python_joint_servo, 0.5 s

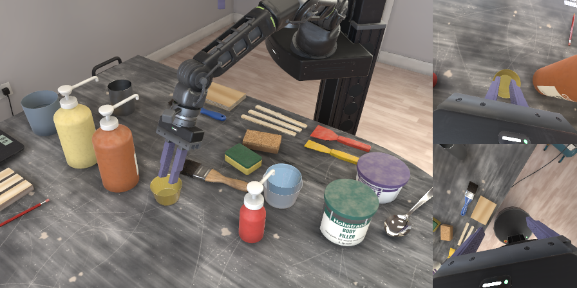R joints -47 20 -4 97 -13 77 48, 389 43 1062, 0 0 -100, 0 -100 0, 110. L joints 45 49 15 56 -40 42 21, 609 656 829, 32 28 -91, 67 -75 0, 26. Torso joints 521. Camera 591 1384 1502, -11 -77 -62, -99 14 0
right.servo_j([-0.824, 0.345, -0.073, 1.696, -0.235, 1.351, 0.831])
right.gripper.move(0.110)
left.servo_j([0.786, 0.852, 0.258, 0.981, -0.692, 0.736, 0.370])
left.gripper.move(0.026)
torso.move(0.521)

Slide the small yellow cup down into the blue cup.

right.servo_j([-0.823, 0.345, -0.073, 1.695, -0.234, 1.352, 0.831])
left.servo_j([0.776, 0.871, 0.250, 0.969, -0.700, 0.713, 0.378])
left.gripper.move(0.025)
